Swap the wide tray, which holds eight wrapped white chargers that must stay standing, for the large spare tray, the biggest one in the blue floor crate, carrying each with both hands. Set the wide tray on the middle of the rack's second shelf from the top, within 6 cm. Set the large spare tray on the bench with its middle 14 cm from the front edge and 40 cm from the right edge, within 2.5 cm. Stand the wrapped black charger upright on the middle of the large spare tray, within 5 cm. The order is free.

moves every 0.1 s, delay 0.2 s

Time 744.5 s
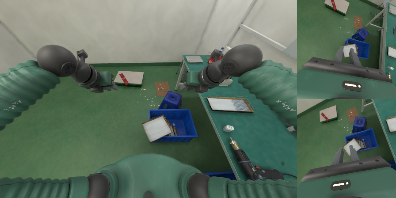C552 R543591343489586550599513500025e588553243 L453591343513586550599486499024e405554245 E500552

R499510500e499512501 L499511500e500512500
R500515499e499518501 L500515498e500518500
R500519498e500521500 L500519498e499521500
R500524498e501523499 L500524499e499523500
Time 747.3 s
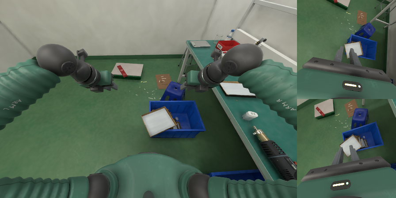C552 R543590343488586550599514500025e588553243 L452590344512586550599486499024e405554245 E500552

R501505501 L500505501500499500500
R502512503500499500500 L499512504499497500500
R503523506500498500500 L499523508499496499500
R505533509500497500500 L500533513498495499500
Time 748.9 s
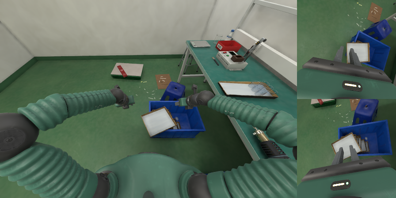C552 R552652360481586548598512518025e596562262 L464652360504590544598487517024e425550271 E500552

R508551514501496499500 L519551502501499501500e518521541
R508551514501496499500 L519551501e517526542
R508550515501496499500 L520552499501499501500e516531542
R508550515501496499500 L520552498502498501500e515537541
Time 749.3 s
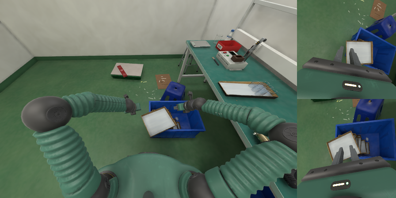C552 R554674366479586546597511524025e599572275 L471675361502590544598489519024e432557287 E500552

R508551515501496499500 L520551497502497501500
R509551515501496499500 L519551496502497500500
R509551515500496499500 L519551494503497500500
R509550515500496499500 L518551493503495501500
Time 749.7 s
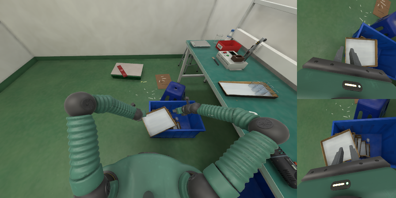C552 R557696372476586545595510530025e602586286 L479697360499589545597490522024e438571304 E500552

R508550515501496499500 L518551490503493501500
R509550515501496499500 L516550487503492501500
R508545514501497499500 L513544485503492501500
R507539512501498499500 L510537486502492501500
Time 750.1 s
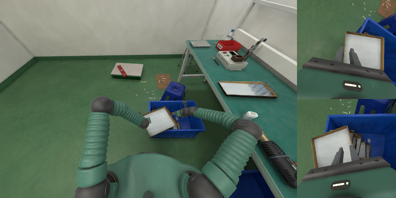C552 R560715378474586543593510535025e604605294 L486716357495588547596490528024e445592316 E500552

R505527509501498499500 L506526489501493501500
R504517506 L503516492501495501500
R503507503 L501507495
hold
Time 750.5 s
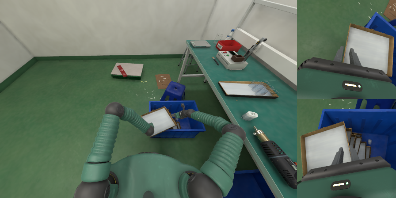C552 R562732382473586543591509540025e603624296 L490732352488587549592491538024e453609320 E500552

hold
hold
hold
hold
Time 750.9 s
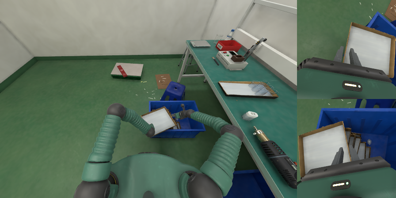C552 R563734383473586543591509540025e602626296 L490734351487586549591491540024e455611321 E500552

R499498500 L500499501
hold
R499498500
hold
hold
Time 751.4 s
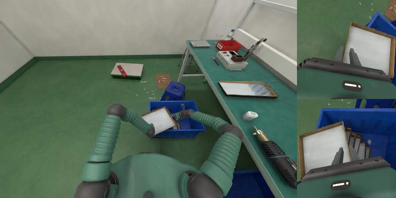C552 R563734383473586543591509540025e602626297 L491734351487586549591491540024e455611321 E500552

R499501501 L499502501
R498506503500499500500 L499506504
R495513506 L498513507
R494518510 L497519511
R493522512 L496523512
R494523511 L496523512
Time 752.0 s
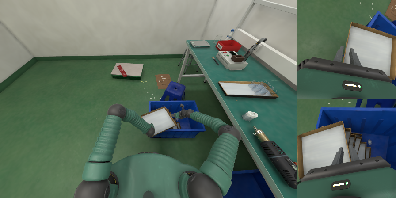C552 R563737385473586543591509540025e601630297 L490737353487586549591491540024e455614321 E500552

R494521510 L497521511
R495517508 L497517510
R495513507 L497513508
R496510506 L498510506
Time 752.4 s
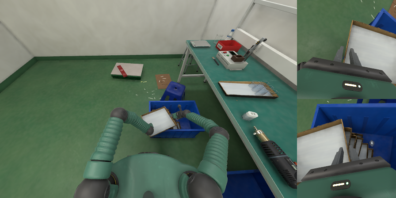C552 R560748390472586542591509541025e594642300 L489748358487586549591492540024e456623321 E500552

R497506504 L499507504500499499500
R498503501 L499503503
R499500500 L499500501
hold
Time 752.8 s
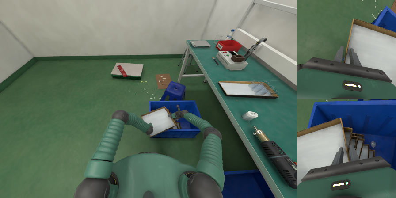C552 R558753392472586542591509541025e590648301 L488753361487586549591491540024e456628320 E500552

L500499499
R500498500500500499475 L500499500500500500475
hold
R499498500500500500500
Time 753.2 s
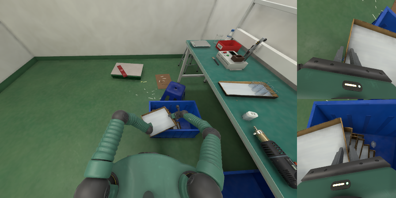C552 R558754392473586543591509541025e589648301 L488753361487586549591491541024e456628320 E500552

L500498499
R499498499
hold
hold
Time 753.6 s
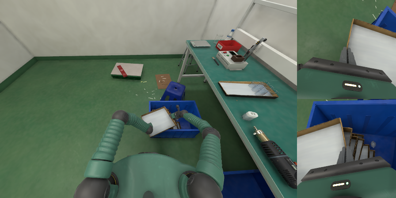C552 R558754393473586542591509541003e589648302 L488754361487586548591491541003e456628320 E500552

R499494499 L500494500
R499488499 L500489500
R499480499 L500481500
R499473499 L499473500
R498464499 L498465500500501500500
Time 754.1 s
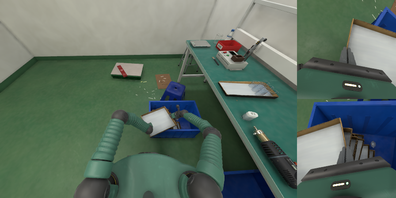C552 R558752393473586542591509540003e590646301 L488752361487586549591491541002e456627320 E500552

R498458498 L497459501
R496454495500502500500 L495454501500502500500e491459498
R494451494500503500500 L491450502500503501500e489455495
R492448492500504500500 L488448503500504500500e485452491
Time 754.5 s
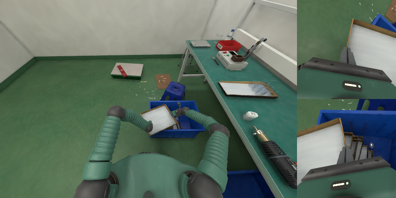C552 R558738392473586543591509540003e595634302 L488739361488586549591490540002e452615321 E500552

R491447491500504500500 L486446504500505500500e482451487
R490445490500504500500 L486445504500505500500
R489444491500504500500 L485444504500505500500
R489445491500505499500 L485445504500505501500
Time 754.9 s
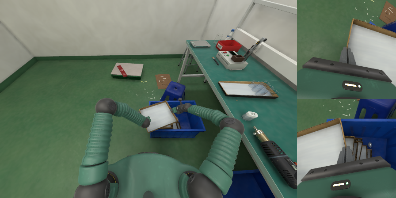C552 R555718389476586545594509534003e598613301 L483718363491586550593490534002e446595317 E500552

R489445490500505499500 L485445505500505501500
R490445490499505500500 L486445505500505500500
R489445490499504500500 L486444504500505500500
R489445491499504500500 L486444504501505501500
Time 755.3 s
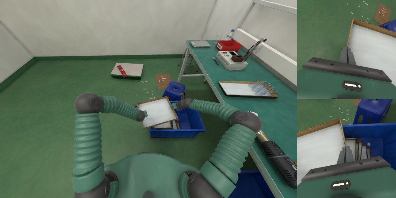C552 R552699386479586547596508528003e595592297 L478699364494586550596491528002e439575307 E500552

R489445490499505499500 L486445505501505501500
R489445490499505499500 L486445505501505500500
R489445490499504499500 L486444506501505500500e486480467
R488445490499504500500 L487444506501505500500e484485469
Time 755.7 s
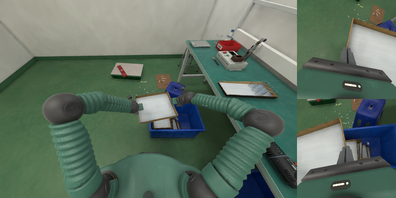C552 R548676382482586548597509520003e592576289 L473676366498587550597491520002e435559292 E500552

R488445490499504500500 L487445505501504500500e485488472
R488445490499504500500 L487445505501504501500e486491474
R488445490499505499500 L487444505501505501500
R488445490499505499500 L487445506501505500500
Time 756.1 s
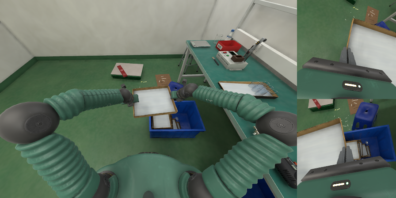C552 R543651378487586550599509512003e588565280 L467651369503587550599490512002e429552278 E500552

R488446490499504500500 L487446506501504500500
R489451491499503500500 L489451505501504500500
R490458492499503500500 L491457503501503500500
R492469494499502500500 L493469503501502500500
